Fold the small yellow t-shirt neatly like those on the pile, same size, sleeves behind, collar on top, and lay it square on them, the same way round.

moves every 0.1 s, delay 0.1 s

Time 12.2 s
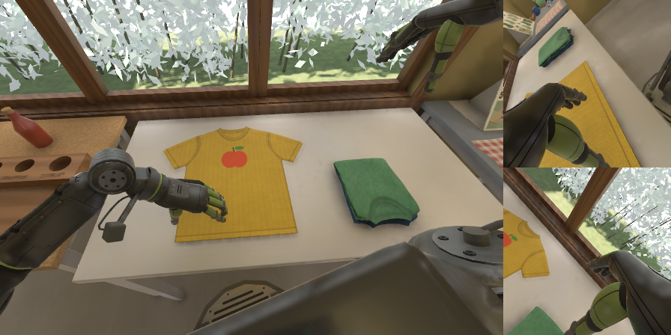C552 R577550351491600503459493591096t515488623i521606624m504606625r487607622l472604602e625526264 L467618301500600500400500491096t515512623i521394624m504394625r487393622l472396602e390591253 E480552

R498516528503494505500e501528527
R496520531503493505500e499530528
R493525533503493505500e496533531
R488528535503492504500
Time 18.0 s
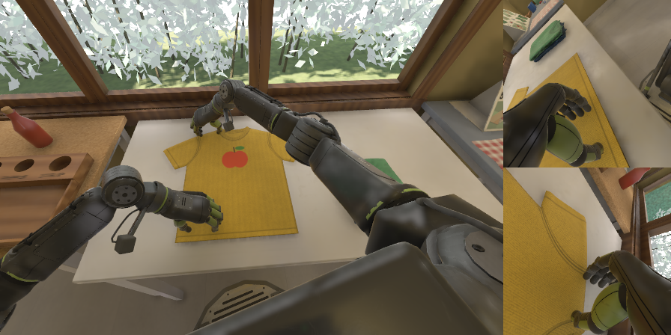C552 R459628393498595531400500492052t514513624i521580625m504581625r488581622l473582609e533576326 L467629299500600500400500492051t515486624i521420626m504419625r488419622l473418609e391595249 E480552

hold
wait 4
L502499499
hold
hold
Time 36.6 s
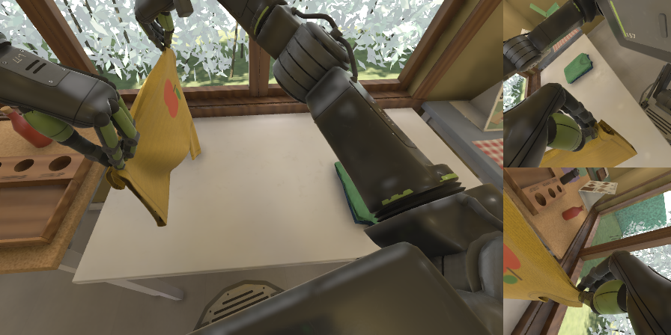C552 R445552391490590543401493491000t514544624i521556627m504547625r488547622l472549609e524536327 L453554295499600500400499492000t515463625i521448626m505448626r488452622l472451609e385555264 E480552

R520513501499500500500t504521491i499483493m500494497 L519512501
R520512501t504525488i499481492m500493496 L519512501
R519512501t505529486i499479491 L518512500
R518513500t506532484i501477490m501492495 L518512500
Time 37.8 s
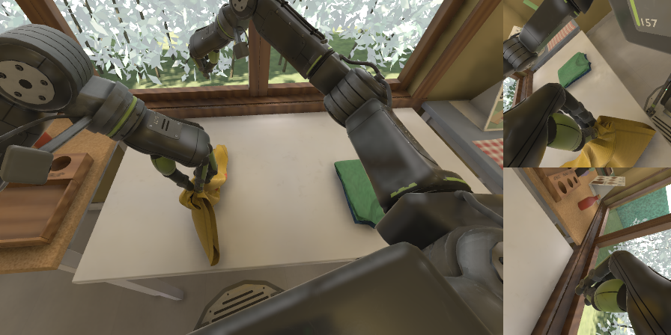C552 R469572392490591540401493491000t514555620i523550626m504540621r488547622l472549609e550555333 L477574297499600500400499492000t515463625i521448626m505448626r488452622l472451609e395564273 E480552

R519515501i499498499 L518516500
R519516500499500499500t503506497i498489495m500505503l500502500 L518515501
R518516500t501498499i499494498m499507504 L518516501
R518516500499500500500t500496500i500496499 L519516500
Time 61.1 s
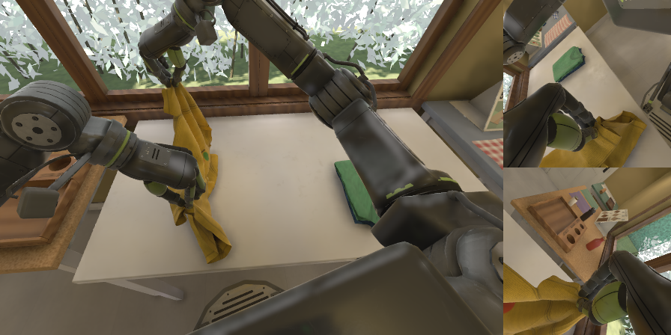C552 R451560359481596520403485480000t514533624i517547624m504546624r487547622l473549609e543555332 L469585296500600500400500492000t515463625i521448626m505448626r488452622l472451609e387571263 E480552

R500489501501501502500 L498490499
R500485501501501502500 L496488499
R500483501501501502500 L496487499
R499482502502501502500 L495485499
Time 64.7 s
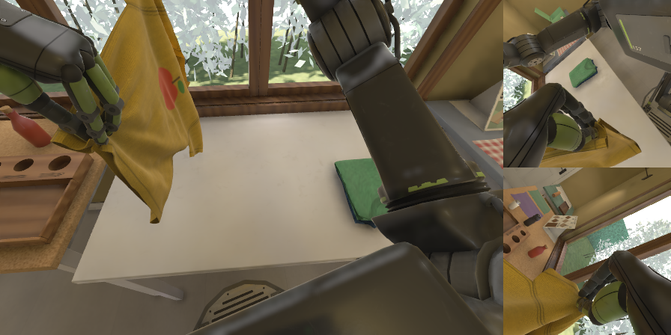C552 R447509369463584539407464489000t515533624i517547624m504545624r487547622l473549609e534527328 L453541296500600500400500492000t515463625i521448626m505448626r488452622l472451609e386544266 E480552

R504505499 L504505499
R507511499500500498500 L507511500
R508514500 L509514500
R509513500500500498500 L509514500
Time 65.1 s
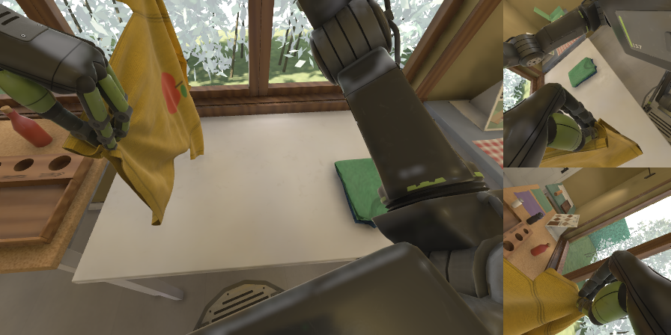C552 R448511369464585539407465489000t515533624i517547624m504545624r487547622l473549609e536529329 L454544296500600500400500492000t515463625i521448626m505448626r488452622l472451609e386546266 E480552

R513512500 L512513500
R516511500 L516512500
R519511500 L517511500
R519511500499500500500 L517510500
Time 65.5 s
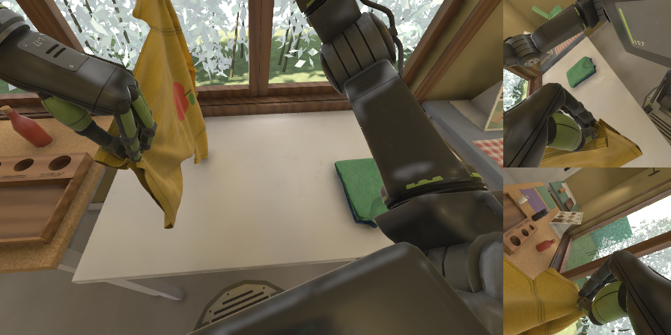C552 R454518370465585540406467489000t515533624i517547624m504545624r487547622l473549609e542534331 L460551296500600500400500492000t515463625i521448626m505448626r488452622l472451609e387550267 E480552

R518511501e518510503 L517511500
R517511501499499499500 L517511500
R518510500 L517511500
R518511500499500500500 L516511500
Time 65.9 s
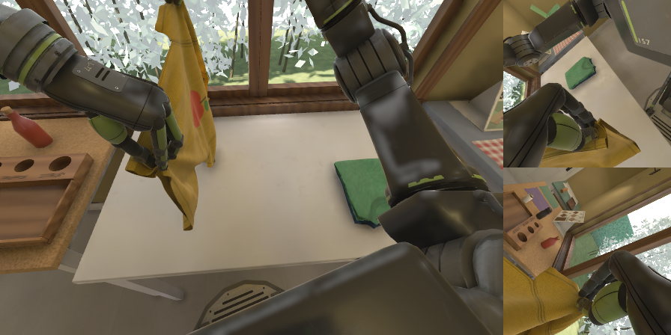C552 R462524370466586538406467489000t515533624i517547624m504545624r487547622l473549609e549540332 L467556297500600500400500492000t515463625i521448626m505448626r488452622l472451609e390552270 E480552

R518510500498500500500 L516511500
R517511500 L517511500
R517511501499499500500 L516512500
R517512501499499499500 L515512500
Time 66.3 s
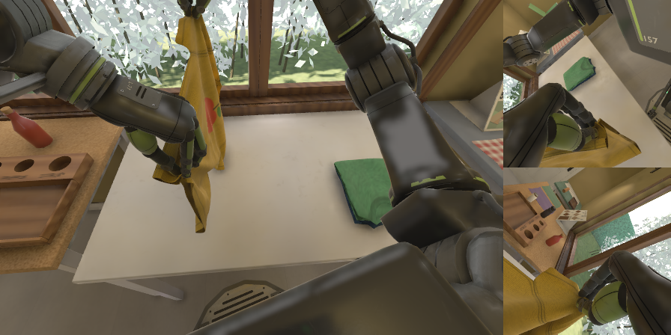C552 R470529371466586537406467489000t515533624i517547624m504545624r487547622l473549609e556545332 L474562298500600500400500492000t515463625i521448626m505448626r488452622l472451609e393554273 E480552

R517513500 L515513500
R517513500499500498500 L515513500
R517513500498500498500 L515513500
R516512500498499499500 L515513500
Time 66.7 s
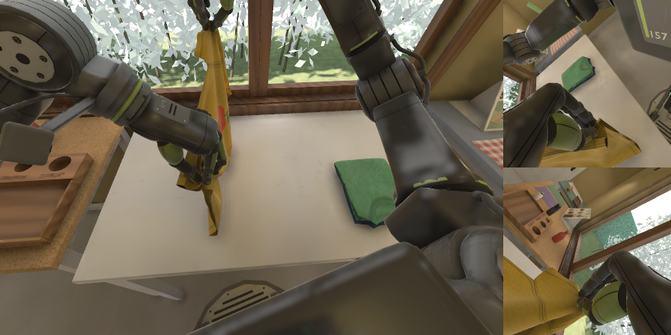C552 R477536372467588535406469489000t515533624i517547624m504545624r487547622l473549609e562550332 L481568298500600500400500492000t515463625i521448626m505448626r488452622l472451609e396557276 E480552

R517513500498499499500 L515513500
R517513500 L515513500
R517513500499499498500 L515513500
R516512500498499498500 L514513499
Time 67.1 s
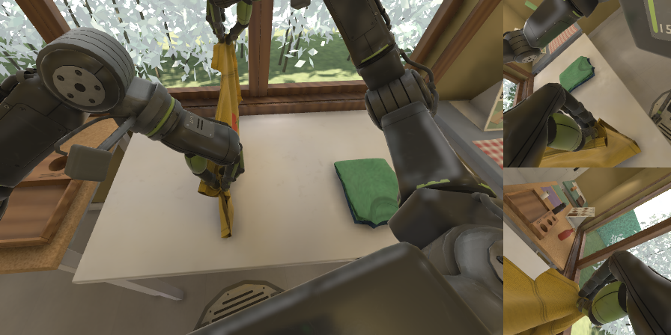C552 R485542372468589533405470489000t515533624i517547624m504545624r487547622l473549609e569554331 L488574299500600500400500492000t515463625i521448626m505448626r488452622l472451609e400560279 E480552

R516512500 L514513499
R516513501499500499500 L514513500
R516513501498500498500 L515513500
R517513500 L515512500
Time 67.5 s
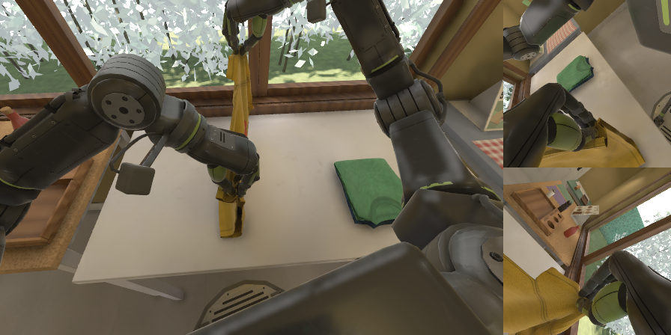C552 R492548373470590530405472489000t515533624i517547624m504545624r487547622l473549609e574558329 L494581299500600500400500492000t515463625i521448626m505448626r488452622l472451609e404563281 E480552

R517513500499499499500 L514513500
R516513500499499499500 L514513500
R516512500498500498500e513504494 L514513500
R516512500e513503494 L514512500
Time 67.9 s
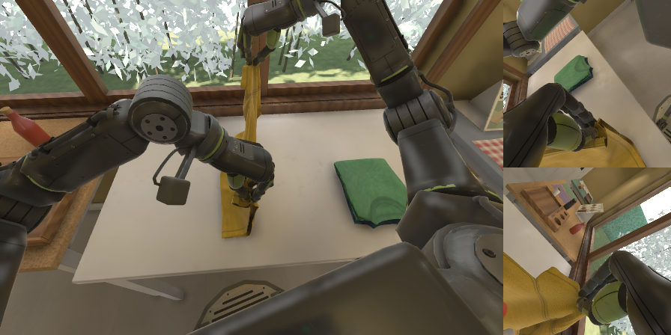C552 R500555373471591528404473489000t515533624i517547624m504545624r487547622l473549609e580562326 L501587300500600500400500492000t515463625i521448626m505448626r488452622l472451609e409566284 E480552

R516513500499499498500e512503494 L515513499
R515512500e509505495 L514512499
R509507500499500499500e505504497 L508507499
hold
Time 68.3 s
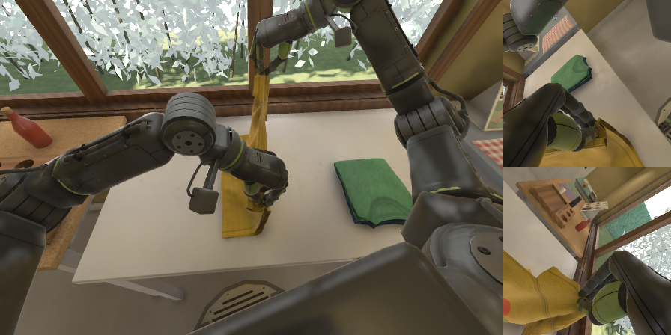C552 R507561374473593526404475489000t515533624i517547624m504545624r487547622l473549609e585563324 L507593300499600500400499492000t515463625i521448626m505448626r488452622l472451609e413569285 E480552

hold
hold
L499499499
hold
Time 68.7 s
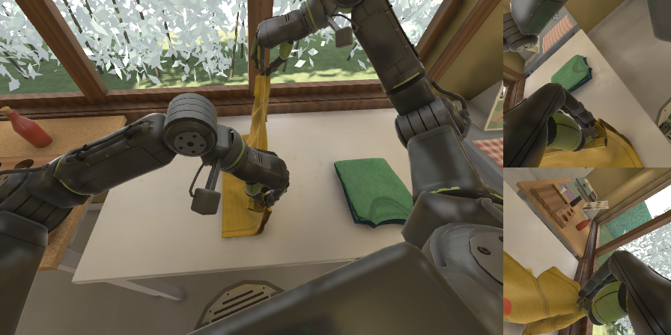C552 R507561374473593526404475489000t515533624i517547624m504545624r487547622l473549609e585563323 L507593300500600500400500492000t515463625i521448626m505448626r488452622l472451609e414569286 E480552

hold
R498499498
hold
hold
hold
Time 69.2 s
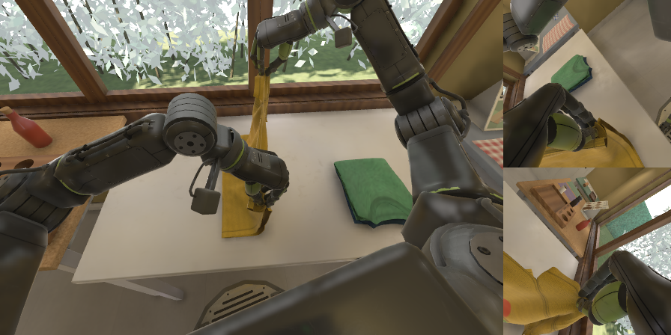C552 R506561374473593526404475489000t515533624i517547624m504545624r487547622l473549609e585563323 L507593300500600500400500492000t515463625i521448626m505448626r488452622l472451609e414569285 E480552

R500498499
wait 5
R506504499 L505504499
R513509500499499500500 L509508500
R517511501 L511509500
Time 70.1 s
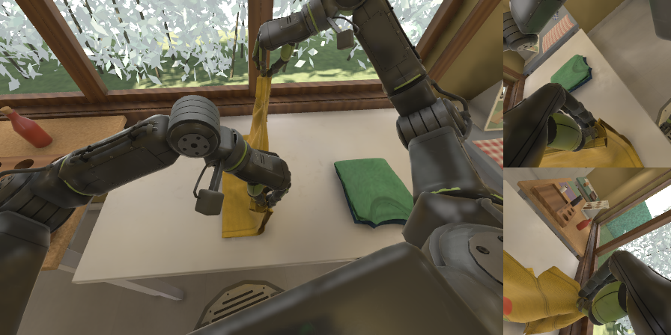C552 R509562374473593526404475489000t515533624i517547624m504545624r487547622l473549609e586564323 L509594300500600500400500492000t515463625i521448626m505448626r488452622l472451609e415570286 E480552

R517512501 L511509500
R516512500499500500500 L511510499
R515511500 L510510499500500499500
R516511500 L510509499
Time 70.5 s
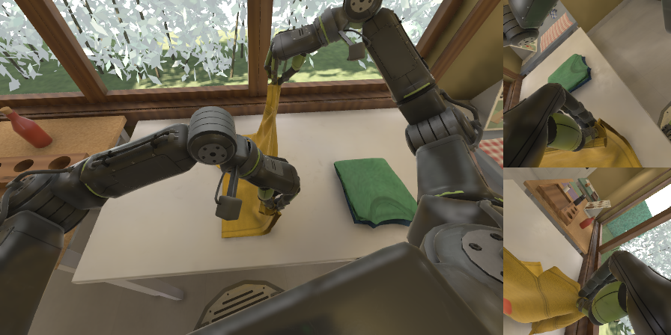C552 R515567375473593524404475489000t515533624i517547624m504545624r487547622l473549609e591566320 L513598301499600500400499492000t515463625i521448626m505448626r488452622l472451609e419572287 E480552

R516511500499500500500 L511510500500500500500
R516511501 L511509500
R516511501499499499500 L511509500
R516511500 L510510500
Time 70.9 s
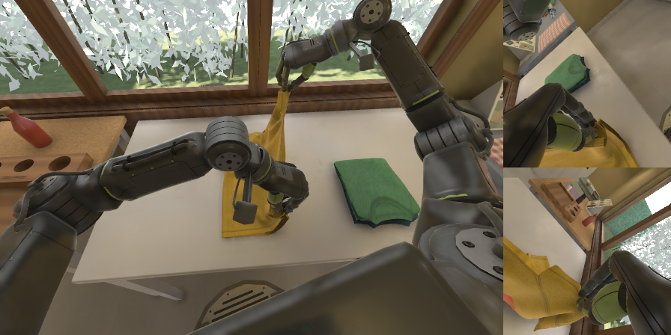C552 R523574376473593523404474489000t515533624i517547624m504545624r487547622l473549609e595568316 L519603301500600500400500492000t515463625i521448626m505448626r488452622l472451609e423575288 E480552

R516511500499500500500 L511509499
R516511500499500500500 L511509499
R516511501 L511509499e509501502
R516511501499500500500 L510510500e507496503
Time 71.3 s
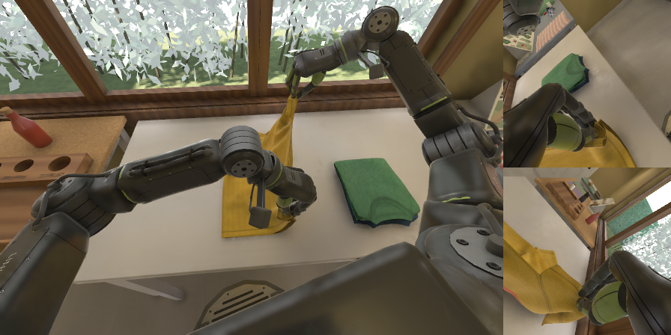C552 R530579377473594521404475489000t515533624i517547624m504545624r487547622l473549609e598570313 L524608301500600500400500492000t515463625i521448626m505448626r488452622l472451609e427577288 E480552

R516511500 L510510500e508497503
R516511500499499499500 L511509500
R516512500499499499500 L511509500
R514512501499500500500 L509508499
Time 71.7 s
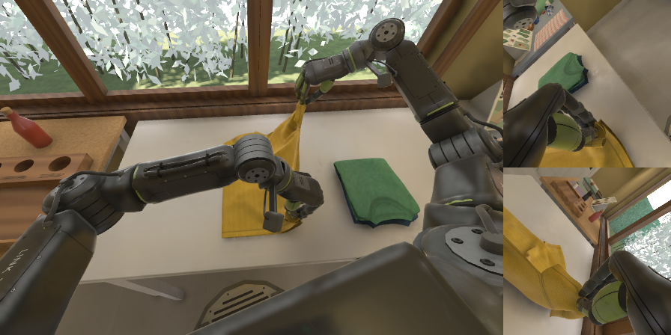C552 R538585377473594519404475488000t515533624i517547624m504545624r487547622l473549609e601571311 L529613302500600500400500492000t515463625i521448626m505448626r488452622l472451609e430577289 E480552

R513512501499500501500 L507507499
R513512500499500501500 L507507499
R513513500 L507507499
R514513500499499500500 L507506499
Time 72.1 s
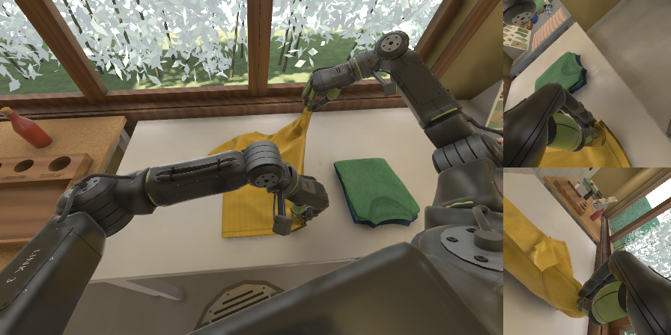C552 R544591378472594518404473489000t515533624i517547624m504545624r487547622l473549609e603572308 L532617302500600500400500492000t515463625i521448626m505448626r488452622l472451609e434579289 E480552

R514513500 L507506500
R513512501499500501500 L507507500
R513512501498500501500 L507507499
R513513500e501500499 L507506499
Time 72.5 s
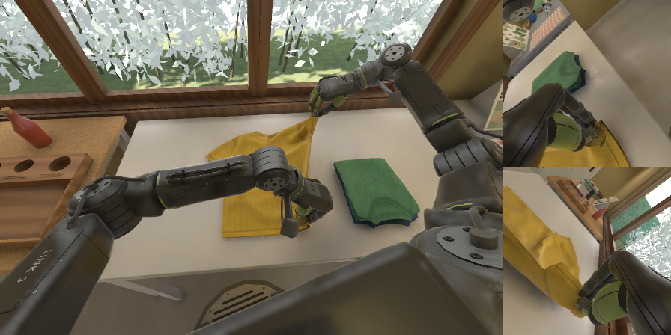C552 R550597379470594516405472489000t515533624i517547624m504545624r487547622l473549609e604573307 L536620303500600500400500492000t515463625i521448626m505448626r488452622l472451609e437580289 E480552

R513513500499500500500 L507506499
R513512500499500501500 L507507499
R513513500 L507507500
R513513501499499500500 L507506500
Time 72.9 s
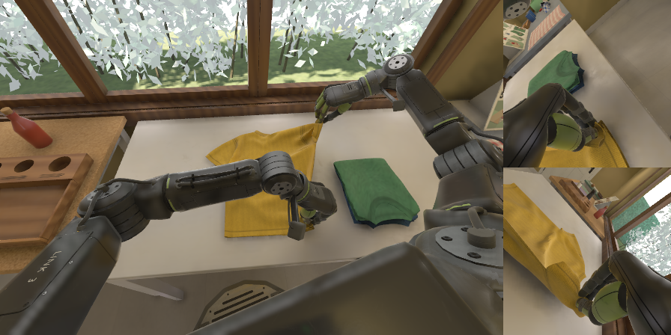C552 R556604380469594514405471489000t515533624i517547624m504545624r487547622l473549609e604574307 L539624303500600500400500492000t515463625i521448626m505448626r488452622l472451609e440582289 E480552

R513512501499499500500 L507506499
R513512500499500501500 L507507499
R512512500 L506507499
R507507500 L504503499
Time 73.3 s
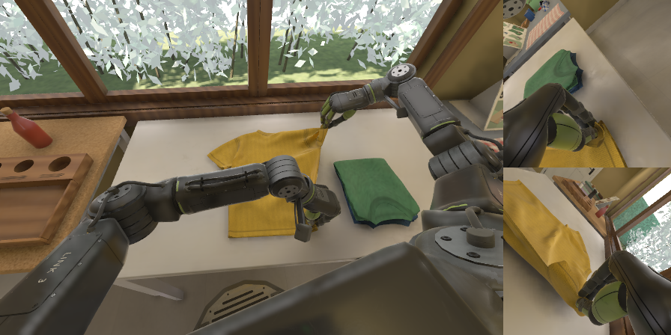C552 R562609380468594512405470489000t515533624i517547624m504545624r487547622l473549609e603576307 L542627303500600500400500492000t515463625i521448626m505448626r488452622l472451609e444583288 E480552

hold
hold
hold
hold
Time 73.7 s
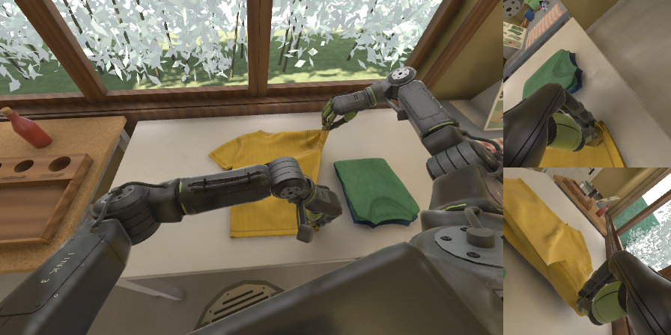C552 R563612381468594512405469489000t515533624i517547624m504545624r487547622l473549609e602576307 L543628303500600500400500492000t515463625i521448626m505448626r488452622l472451609e445584288 E480552

hold
L499499499
L498499499
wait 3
R500500496 L500499496
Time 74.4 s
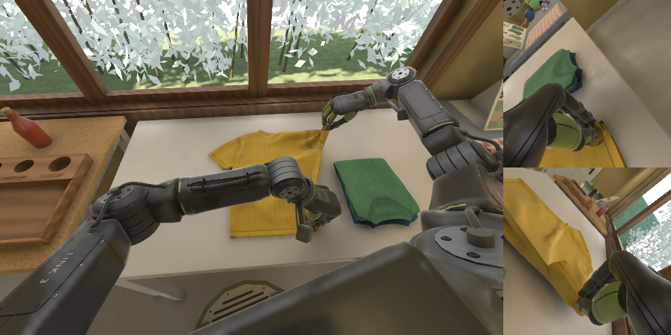C552 R563612381468594512405469489000t515533624i517547624m504545624r487547622l473549609e602576307 L543628303500600500400500492000t515463625i521448626m505448626r488452622l472451609e444584288 E480552

R501502493501500500500 L501500495
R502503492502501500500 L501500494
R501502492503501500500 L500500494
R501502492503501500500 L500500494
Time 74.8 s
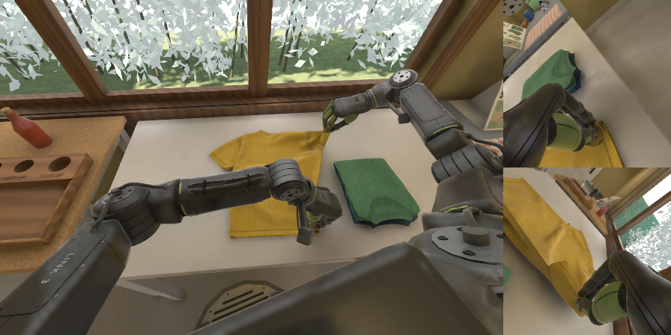C552 R564613379468594514405470489000t515533624i517547624m504545624r487547622l473549609e604576305 L543628302500600500400500492000t515463625i521448626m505448626r488452622l472451609e445584288 E480552

R500503492 L500500495
R500503493502500500500 L500500495
R501503493503500500500 L500500495
R501504493502501500500 L500500495
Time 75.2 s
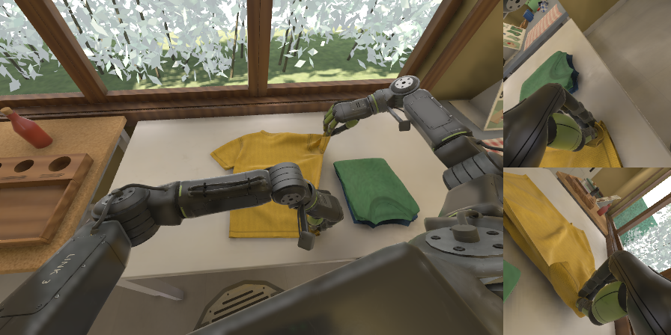C552 R564615376468593517405470489000t515533624i517547624m504545624r487547622l473549609e608577300 L543628300500600500400500492000t515463625i521448626m505448626r488452622l472451609e445585288 E480552

R502506494502501499500 L501500495
R502507494502500499500 L501500496
R502507494502500499500 L501499496
R502506494502501499500 L500499496
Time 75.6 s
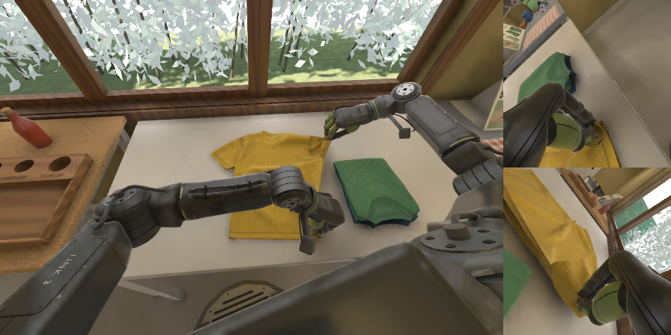C552 R565618374469593520405471489000t515533624i517547624m504545624r487547622l473549609e611577297 L544629299500600500400500492000t515463625i521448626m505448626r488452622l472451609e445585287 E480552

R502506494502501499500 L500500496
R502507494502500498500e505496494 L500500497
R502507494502500498500 L500500497
R502507494502501499500 L500500496
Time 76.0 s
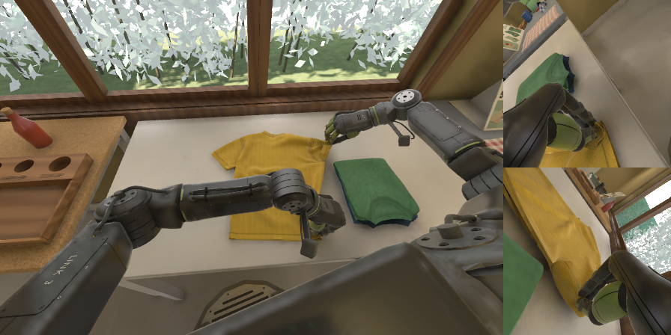C552 R567622372471593523404473489000t515533624i517547624m504545624r487547622l473549609e613576294 L544629298500600500400500492000t515463625i521448626m505448626r488452622l472451609e445586287 E480552

R502507495502501499500 L500500496
R501503496
hold
hold
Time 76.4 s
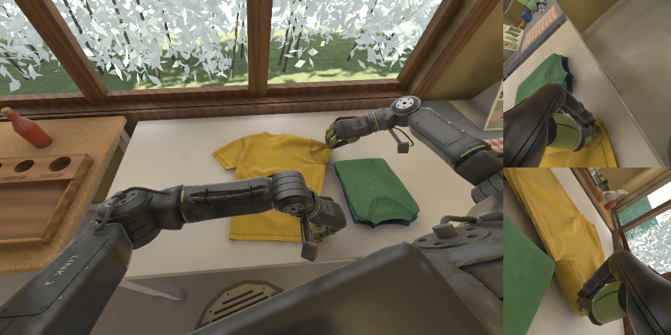C552 R568625371473593526404475489000t515533624i517547624m504545624r487547622l473549609e615575292 L544630297500600500400500492000t515463625i521448626m505448626r488452622l472451609e445586287 E480552

hold
hold
R496492500 L499497499
R494485500499500499500 L499496499
R493481500499501498500 L498496499
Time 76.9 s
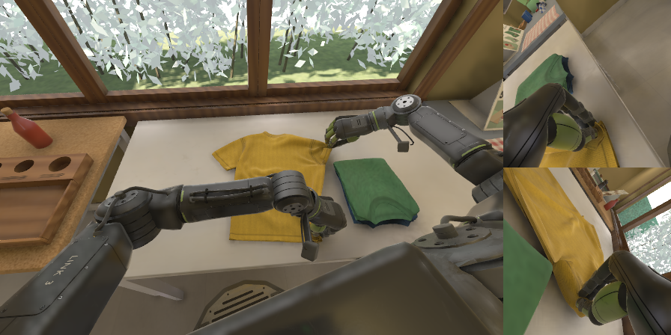C552 R567623371473593526404475489000t515533624i517547624m504545624r487547622l473549609e615575292 L544629297500600500400500492000t515463625i521448626m505448626r488452622l472451609e445586287 E480552

R493482500 L497496499
R493482500499501499500 L498496499
R493482500 L498496499
R493482501499500499500 L498496499
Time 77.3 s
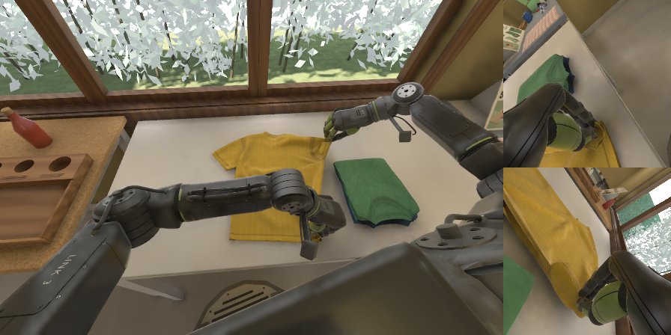C552 R564615371475594524403477491000t515533624i517547624m504545624r487547622l473549609e615572293 L544628297500600500400500492000t515463625i521448626m505448626r488452622l472451609e444585287 E480552

R493482501499500498500 L498497499
R493482500 L498497499
R493483500499501499500 L497496499
R490484500499501498500 L497495499
